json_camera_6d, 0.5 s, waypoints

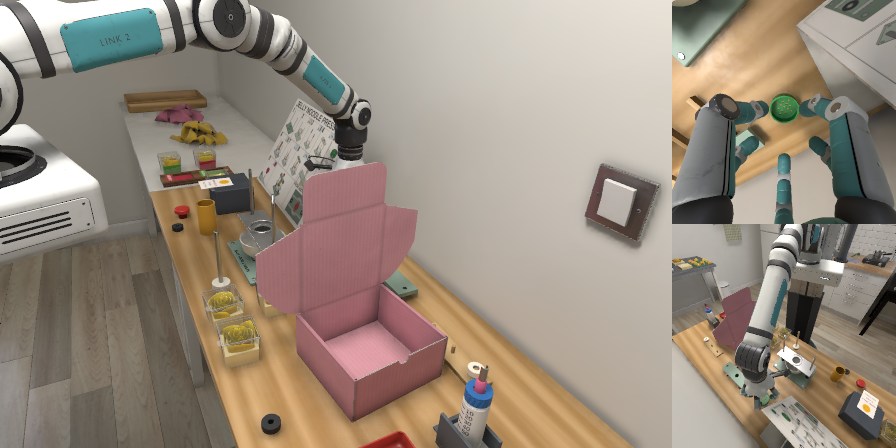R 29 -26 1171, -3 88 46, 90 -18 39, 68, tips 0 -42 146, 40 -13 147, 24 34 147, -24 34 147, -40 -13 147. Base. Camera 606, 3 -89 -46
{"arm": {"position": [0.029, -0.026, 1.171], "rotation": [-0.431, -0.431, 0.793, 0.902, -0.177, 0.394], "gripper": 0.068, "thumb": [0.000, -0.042, 0.146], "index": [0.040, -0.013, 0.147], "middle": [0.024, 0.034, 0.147], "ring": [-0.024, 0.034, 0.147], "little": [-0.040, -0.013, 0.147]}, "base": [0.000, 0.000, 0.000]}

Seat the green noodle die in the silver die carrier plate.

{"arm": {"position": [0.026, 0.036, 1.206], "rotation": [-0.431, -0.431, 0.793, 0.902, -0.176, 0.395], "gripper": 0.069, "thumb": [0.000, -0.042, 0.147], "index": [0.040, -0.013, 0.147], "middle": [0.024, 0.034, 0.147], "ring": [-0.025, 0.034, 0.147], "little": [-0.040, -0.013, 0.147]}, "base": [0.000, 0.000, 0.000]}
